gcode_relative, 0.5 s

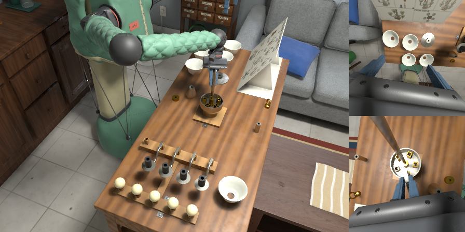R 702 -154 160, 20 -40 -90, -89 -46 0, 11. L 588 241 354, 0 0 -100, 0 -100 0, 110. Camera 1130 -1229 1101, -36 60 -72, 85 52 1

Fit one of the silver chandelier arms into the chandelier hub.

T1 G91 G1 X-0.3 Y-3.5 Z-0.8 A0.0 B0.0 C0.0 S0.0
T2 G91 G1 X0.1 Y-0.5 Z0.0
